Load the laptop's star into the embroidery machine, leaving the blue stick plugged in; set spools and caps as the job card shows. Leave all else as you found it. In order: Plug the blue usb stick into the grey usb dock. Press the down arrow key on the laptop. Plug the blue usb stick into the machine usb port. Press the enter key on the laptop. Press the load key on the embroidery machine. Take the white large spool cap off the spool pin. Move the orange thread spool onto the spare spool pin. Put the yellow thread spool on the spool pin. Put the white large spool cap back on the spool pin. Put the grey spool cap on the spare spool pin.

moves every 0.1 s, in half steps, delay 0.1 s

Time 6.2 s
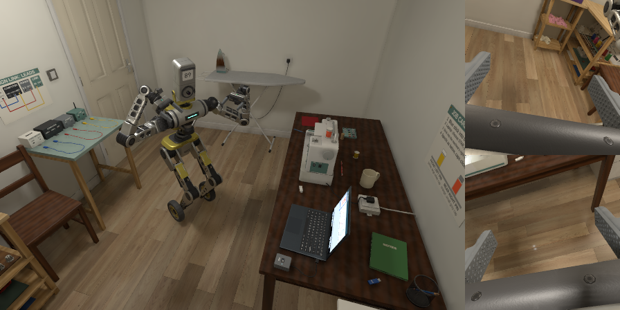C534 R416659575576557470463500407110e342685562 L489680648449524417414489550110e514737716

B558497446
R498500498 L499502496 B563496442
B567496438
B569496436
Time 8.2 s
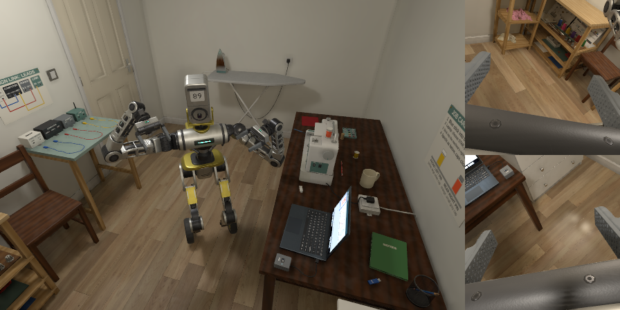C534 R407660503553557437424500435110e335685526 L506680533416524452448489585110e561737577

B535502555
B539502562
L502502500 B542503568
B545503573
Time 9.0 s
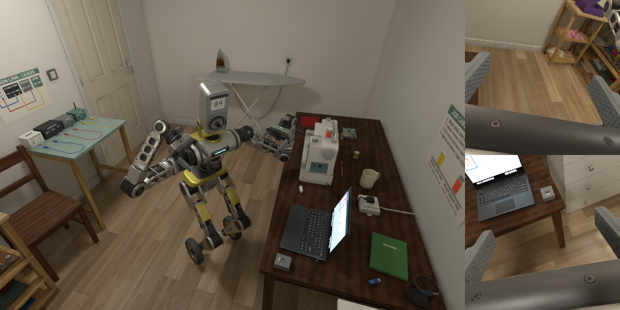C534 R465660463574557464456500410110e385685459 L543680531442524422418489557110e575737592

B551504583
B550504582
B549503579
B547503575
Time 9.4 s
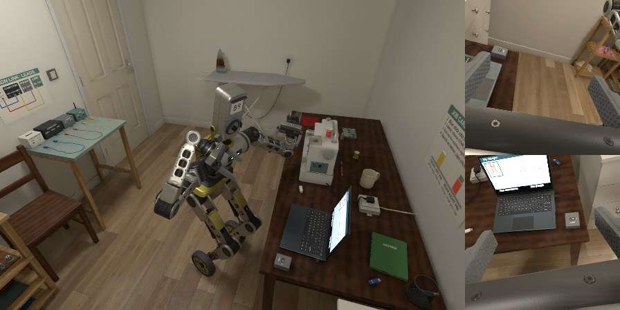C534 R505660452580557483479500402110e428685429 L564680536463524410407489535110e580737603

B544503570
B540503565
B536502559
B532501552
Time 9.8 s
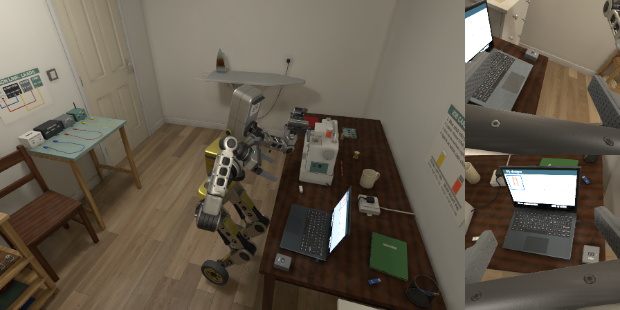C534 R539660451582557500499500400110e471685412 L581680545482524404402489516110e582737614

B527501543
B521501534
L498500500 B515500525
R496498499 B509500516
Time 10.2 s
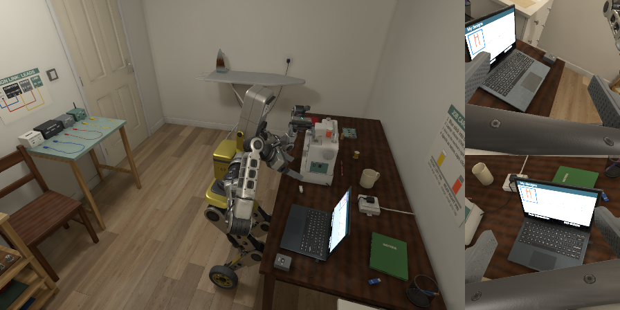C534 R560660453581557509511500401110e499685405 L589680552494524403401489504110e583737621

L498500498 B504500507
hold
R498500500
hold
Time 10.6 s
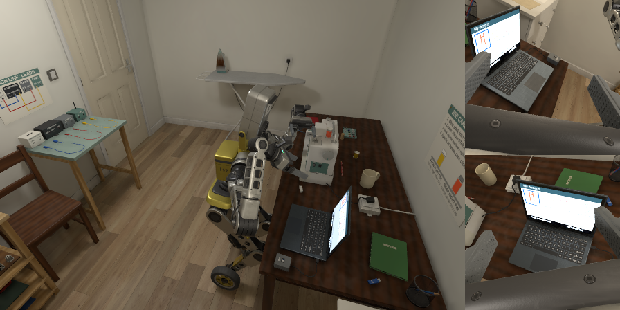C534 R562659453581557511513500401110e505685405 L590680553496524403401489502110e582737622

hold
hold
R526496477513510499500
R551492454526522496500
R569492438536528496500
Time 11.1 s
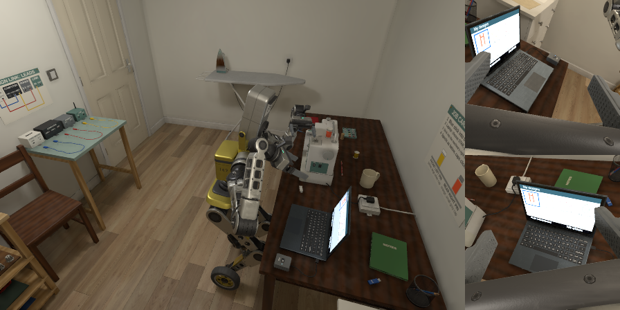C534 R564659452582556511511503401110e505685404 L590680553495524403401489502110e582737622

R577494433540532497490
R575504431544534498500
R572514436543536500469
R563522438542536503500
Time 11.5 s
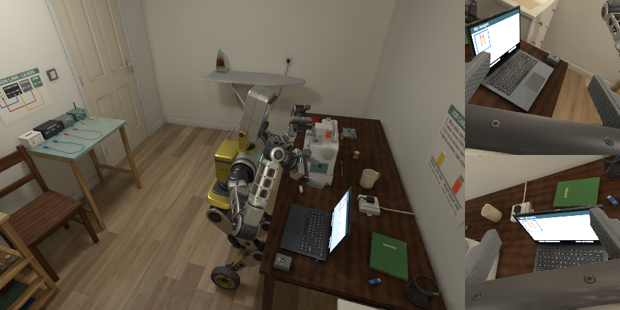C534 R580658438585552508489531406100e505689404 L590680553496524403401489502110e582737622

R558530441542534505484
R552536442543534508500
R546542441543534510491
R538546443542534512500
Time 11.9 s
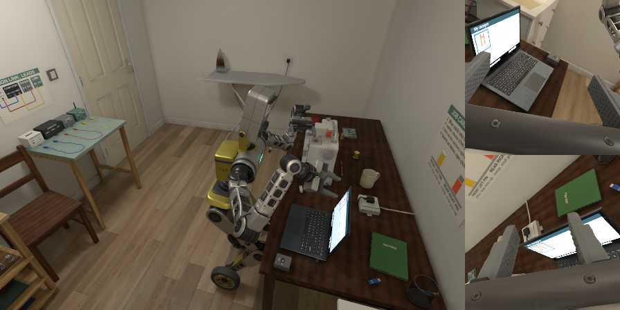C534 R592664425584554503465557426055e507692404 L590680553496524403401489502110e583737622

R531552443540534515500
R526556447539534517500
R522562448539536519500
R520568449536536521500
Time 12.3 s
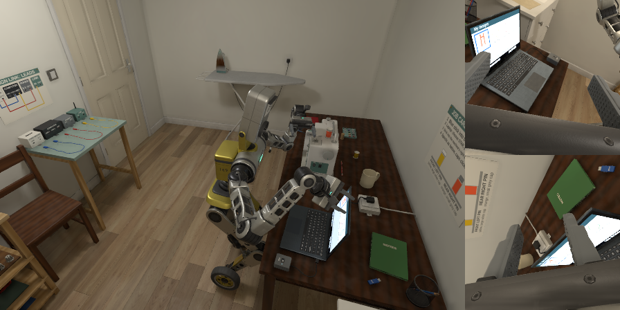C534 R599675413578562500444571457046e509695404 L590680553496524403401489502110e583737622

R519570453536536521500
R520574457535538518500
R521574462535538518500
R524578466535538518500
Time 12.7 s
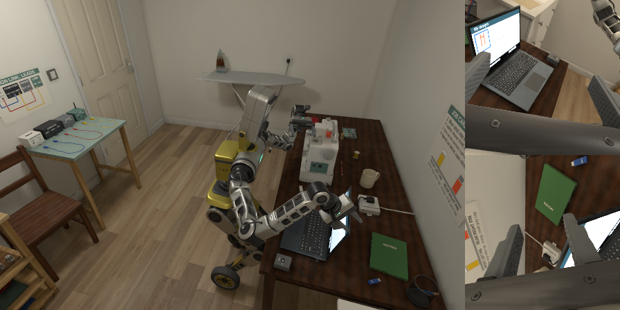C534 R603688404569572499428569490046e512697404 L590680553496524403401489502110e583737622

R527580469533540518500
R530582474533542516500
R535582481534542514500
R540584485532542511500
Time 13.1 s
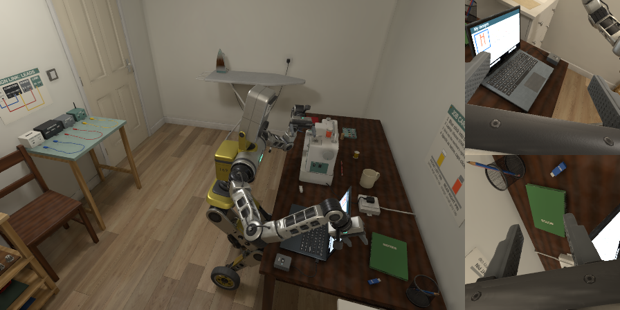C534 R609707396558581500423555533046e517701406 L590680553496524403401489502110e583737622

R544584487532542511500
R547584492533542509500
R548588496533544509500
R551590501531544507500
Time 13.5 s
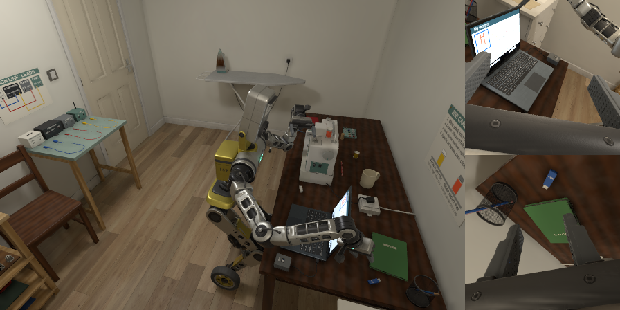C534 R618725394552586504435536567046e526706409 L590680553496524403401489502110e583737622

R552592506531544507500
R551594510532544505500
R551594511530542505500
R542578512524534503500
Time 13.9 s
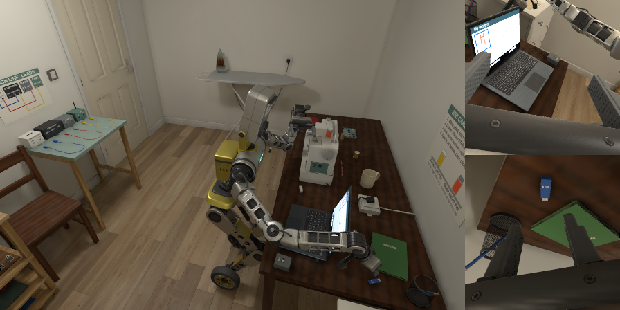C534 R629745395549587509459514590046e536711415 L590680553496524403401489502110e583737622

R533558509518526504500
R518532504510516502500
hold
hold
